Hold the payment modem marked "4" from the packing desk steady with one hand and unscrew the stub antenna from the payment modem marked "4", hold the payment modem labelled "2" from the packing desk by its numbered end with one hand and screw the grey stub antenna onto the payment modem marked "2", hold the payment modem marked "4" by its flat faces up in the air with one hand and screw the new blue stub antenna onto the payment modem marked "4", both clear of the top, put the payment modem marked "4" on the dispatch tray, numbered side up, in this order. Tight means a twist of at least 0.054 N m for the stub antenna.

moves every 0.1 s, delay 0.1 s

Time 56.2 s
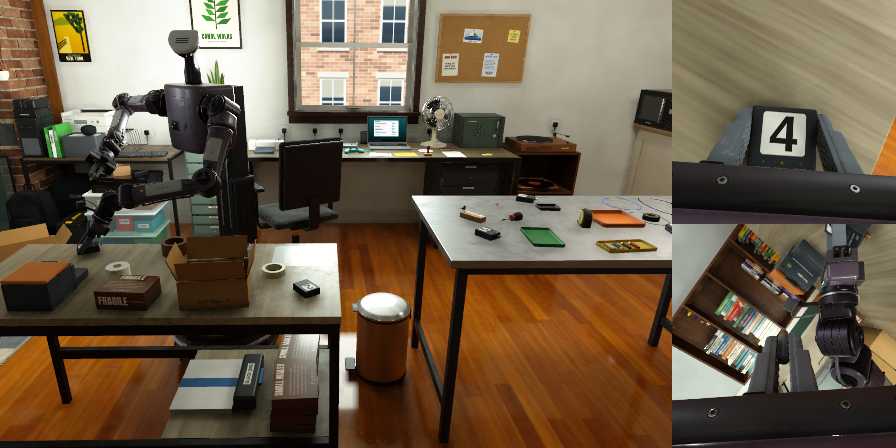C519 R259603700506532405571565526008e246548834 L260662653444579473457500590054e379601671

hold
hold
L501500500500500500520
hold
hold
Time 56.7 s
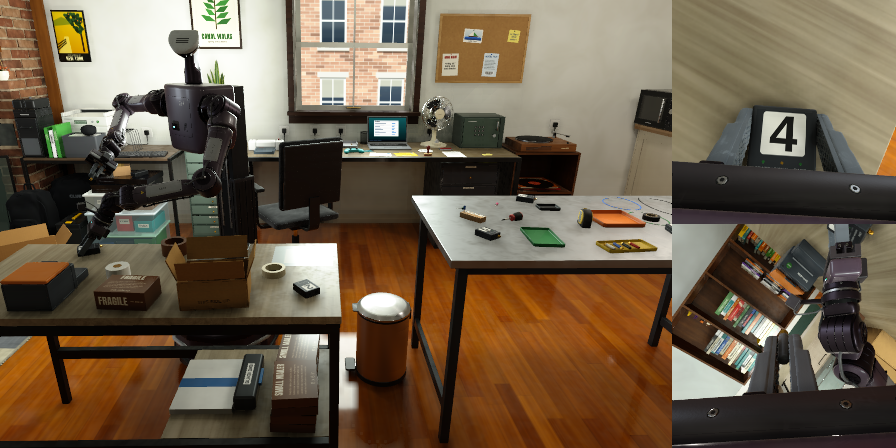C519 R259603700506532405571565526008e246548834 L260663653444578473456500590054e379601671

hold
hold
hold
hold
hold
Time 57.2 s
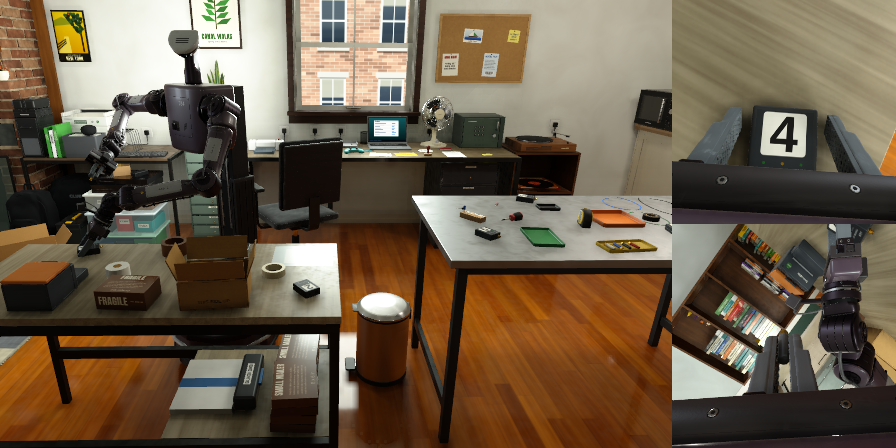C519 R259603700506532405571565526008e246548834 L260663653444578473456500590074e379601671

Le498497497
L501499501e496489488
Le494483481
Le492480480
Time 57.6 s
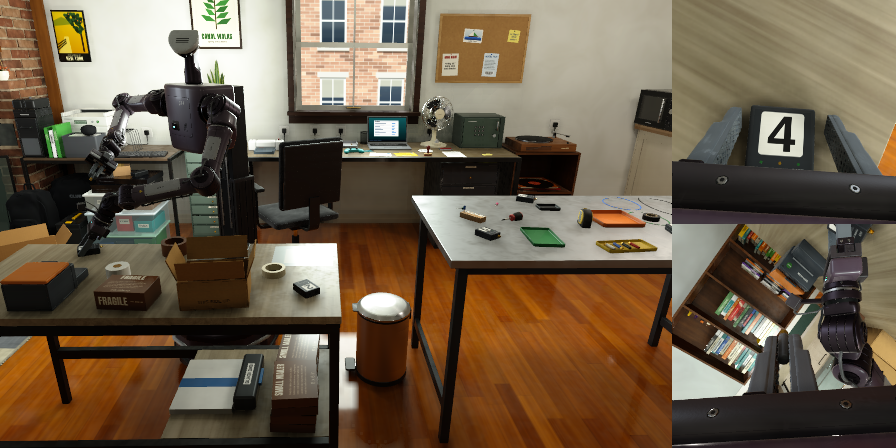C519 R259603700506532405571565526008e246548834 L260663653444578473456500590074e378599669

Le491480481
Le490479483
Le489479484
Le488478486
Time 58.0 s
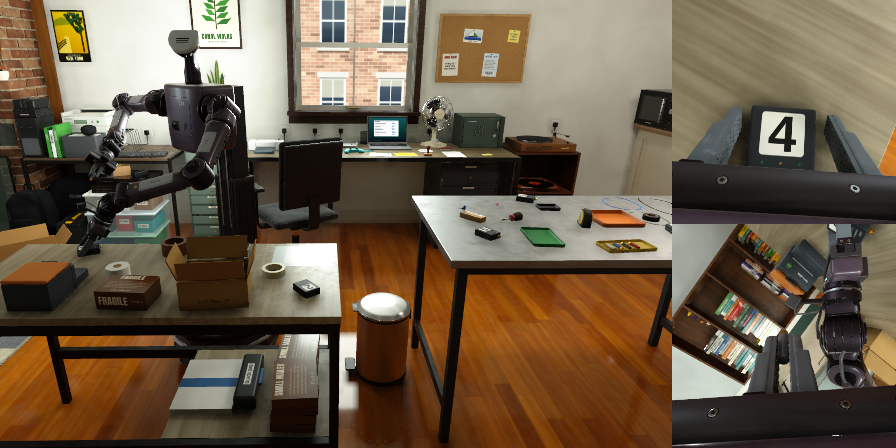C519 R259603700506532405571565526008e246548834 L260663653444578473456500590074e375590660

Le487478487
Le486477489
L504497501e492482491
L507491502
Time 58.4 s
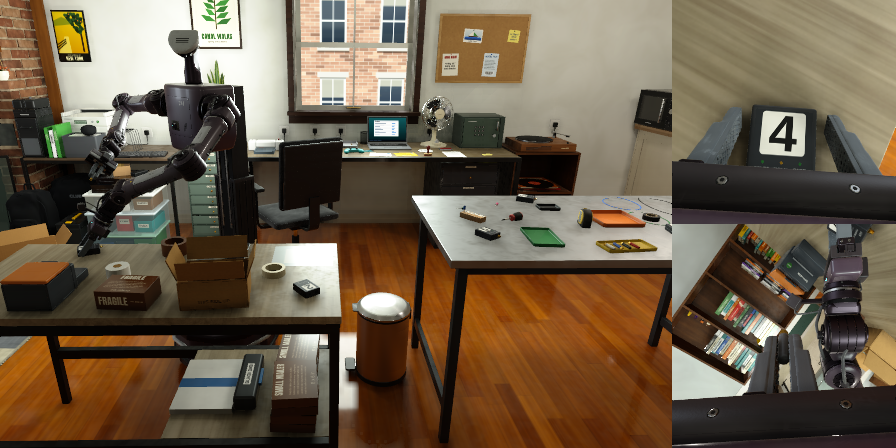C519 R259603700506532405571565526008e246548834 L260663653444578473456500590074e370580654

L512483505
L517472508
L517462508
L514454507
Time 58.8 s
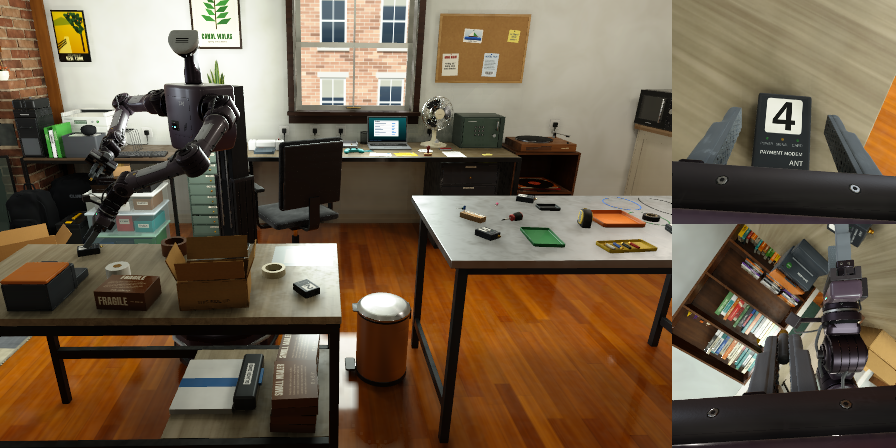C519 R259603700506532405571565526008e246548834 L266654656444578473456500590074e375576651

L511448504
L509444499501499499500
L517449494502496499500
L530458489503493498500
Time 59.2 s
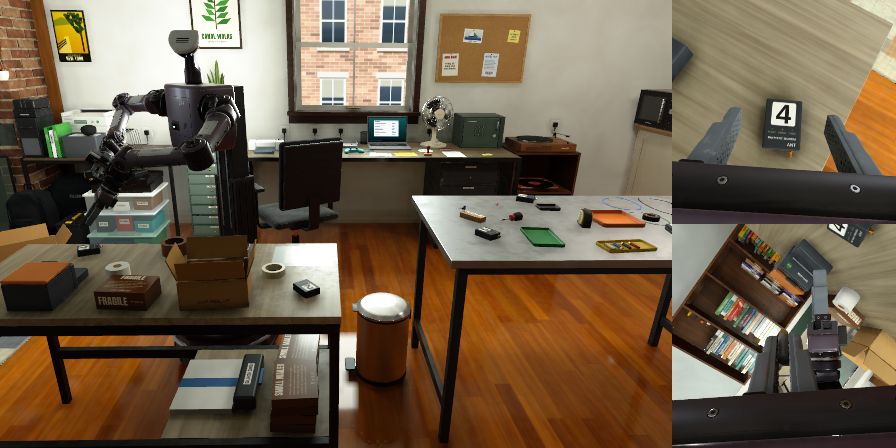C519 R259603700506532405571565526008e246548834 L271631656444579473455499589074e380569646

L544471485504490497500
L553483481505487497500e531482494
L558492479505485496500e535481495
L559495479505485496500
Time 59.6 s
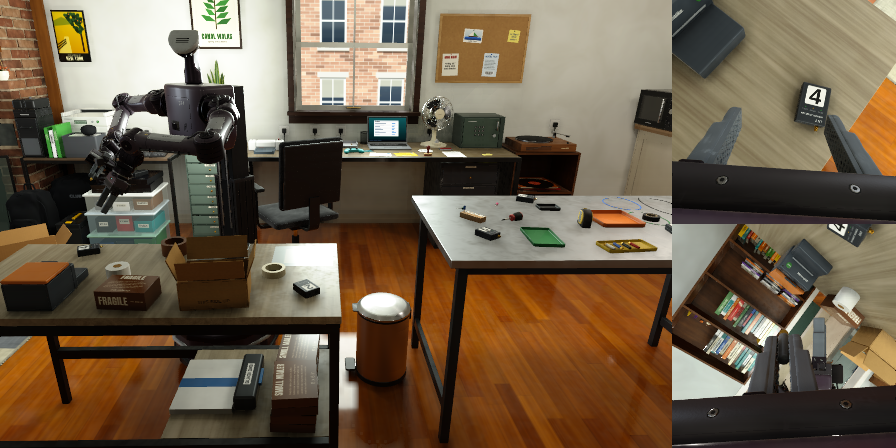C519 R259603700506532405571565526008e246548834 L290620649452582469441496581074e392563643

L559497479505485497500
L560498479505485497500
L560497479504485496500
L560497479504485496500
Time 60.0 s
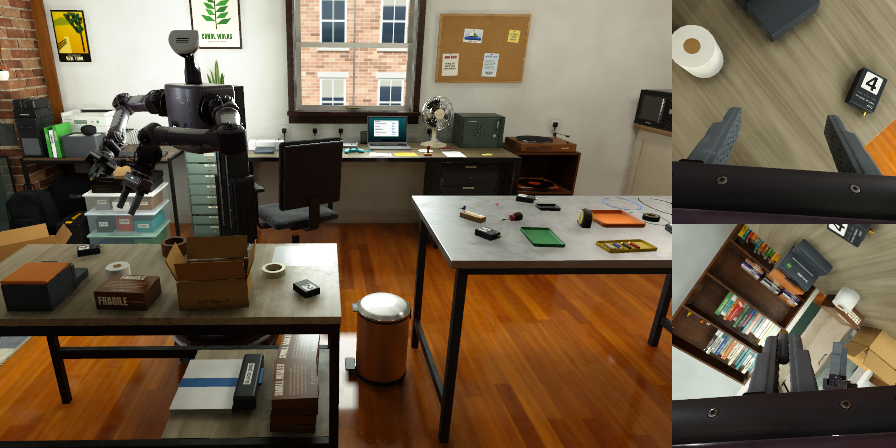C519 R259603700506532405571565526008e246548834 L313619641462586466426494567074e411556645

L559497480503485497500
L559497480503485497500
L559496480502484497500
L559496480502484498500
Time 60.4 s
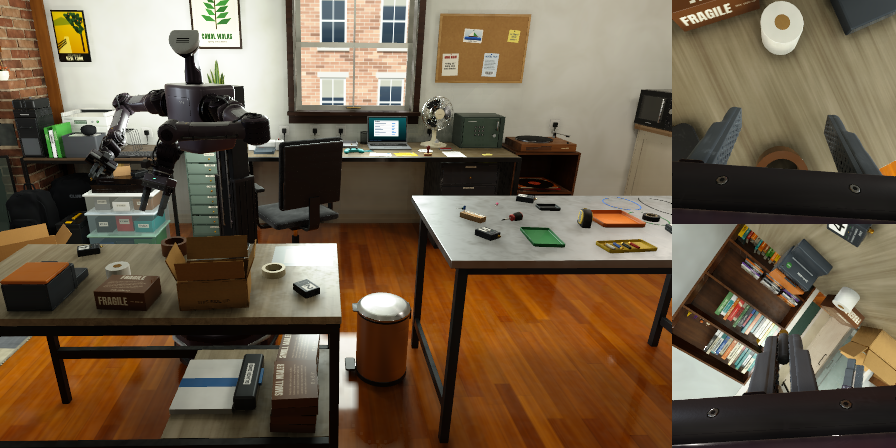C519 R259603700506532405571565526008e246548834 L342618631476590463411495545074e430549652

L559497480501485498500
L559496480501485497500
L559496480501485497500
L558496480500485498500
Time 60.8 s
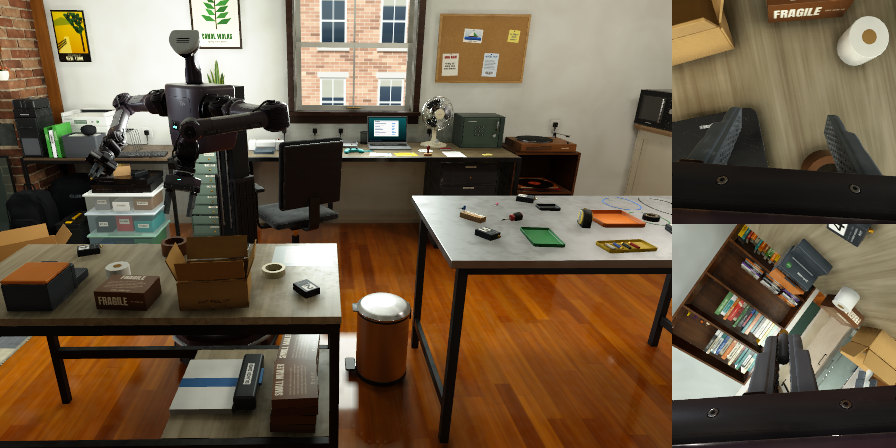C519 R259603700506532405571565526008e246548834 L368616621488591460403497523074e445539664

L559496481499484498500
L559496481499484498500e515486525
L558496481499485498500e512490522
L558495480499485498500e510491520
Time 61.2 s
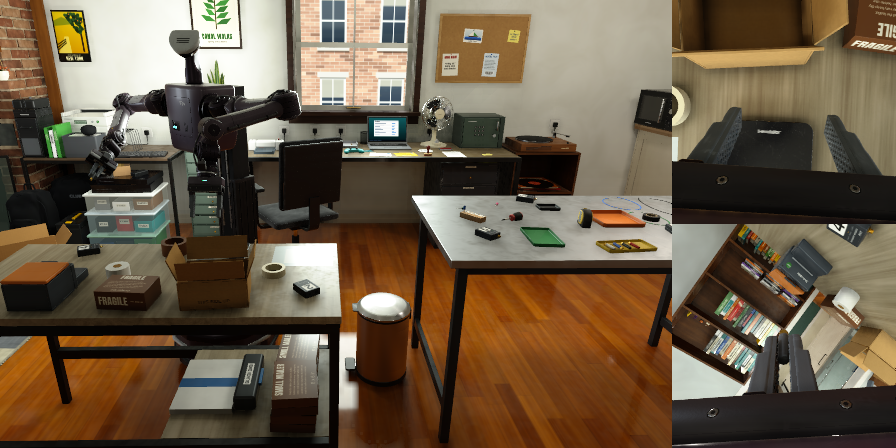C519 R259603700506532405571565526008e246548834 L394615612500591458400500500074e454531676

L559495480498485498500e507490517
L559496481497484498500e505494513
L559496481497484498500
L558495481497485498500
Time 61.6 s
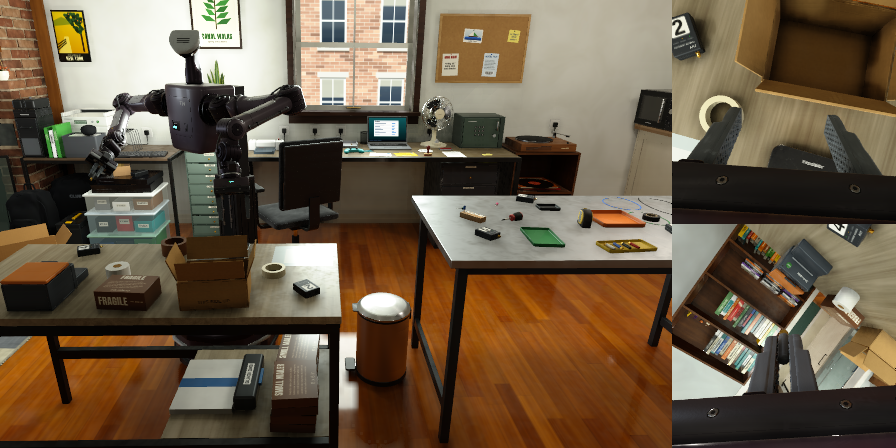C519 R259603700506532405571565526008e245548834 L416613604511590457402502479074e457528684

L558495482496485498500
L558494481496485498500
L558495481495485498500
L558497482495485498500e500504498
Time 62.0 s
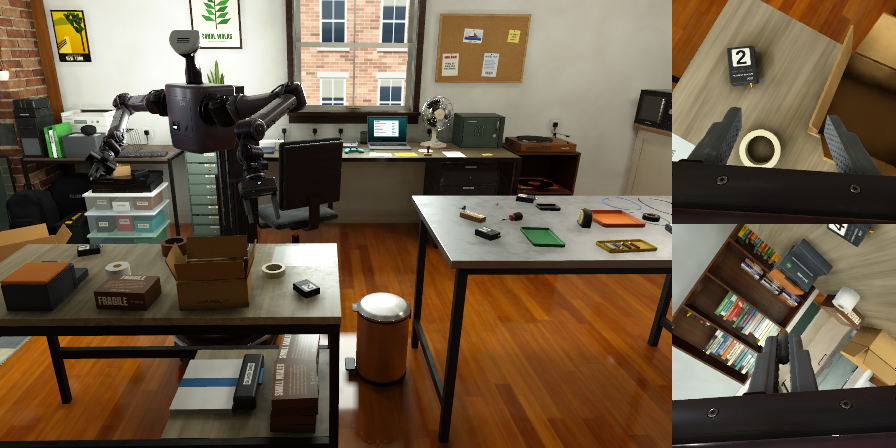C519 R260603700506532405571565526008e245548833 L442611595523587457410503457074e458525687

L555504483495486498500
L550513484495488498500
L536527488496491499500
L520540494497494499500
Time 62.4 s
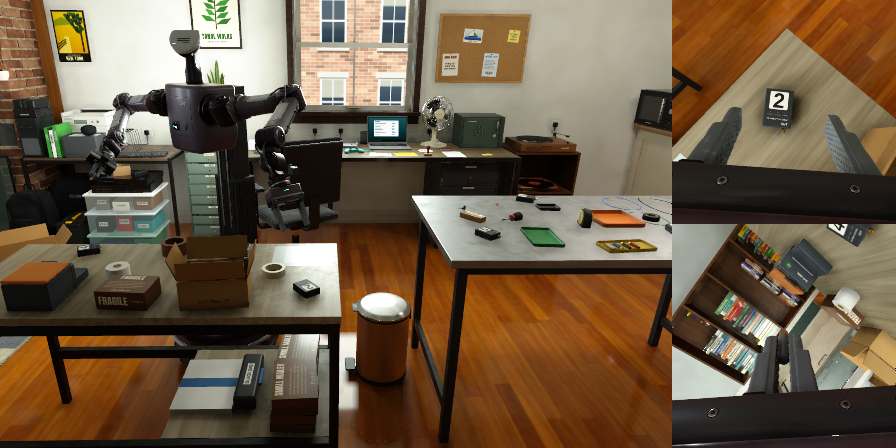C519 R260603700506532405571565526008e245548833 L468615586535583457422501437074e457527684

L503547499498497499500
L491548502
L488545500
L494541496
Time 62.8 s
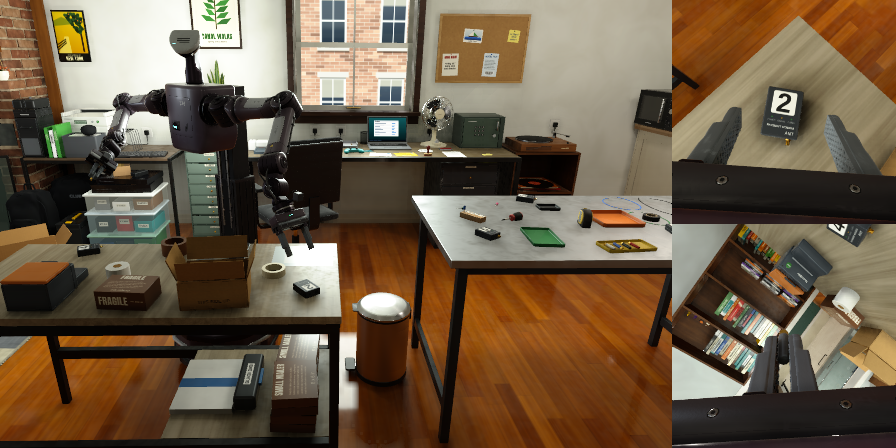C519 R260603700506532405571565526008e245548834 L470633585538582457425500434074e453532676

L500531494
L503519495
L502508497
L501502500
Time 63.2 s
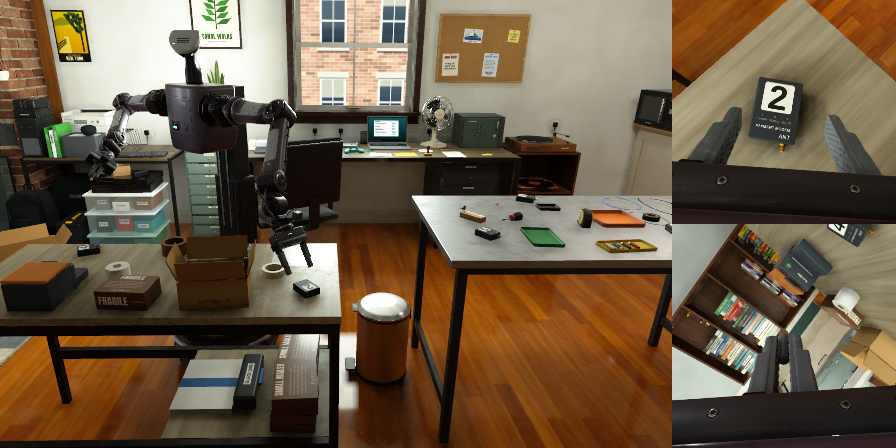C519 R260603700506532405571565526008e245548834 L470648582538582457425500434074e448539668

hold
hold
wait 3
L499499502
hold
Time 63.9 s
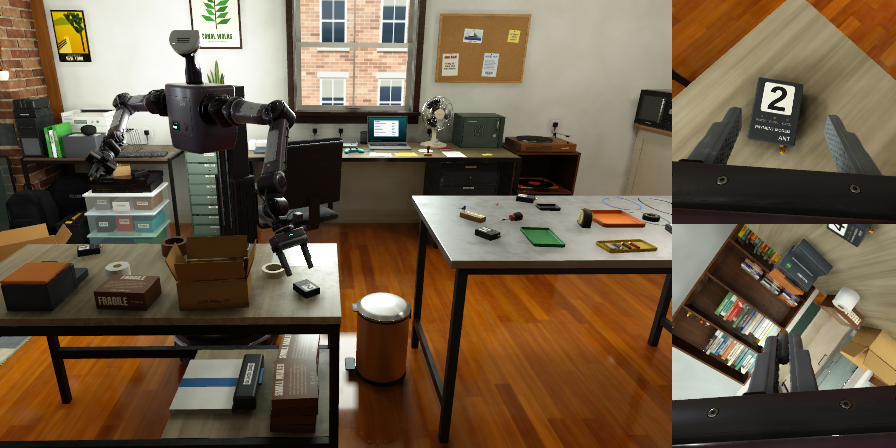C519 R260603700506532405571565526008e245548834 L470649582538582457424500434074e448540667

hold
hold
L503502500500502500500
L506506498500503500500
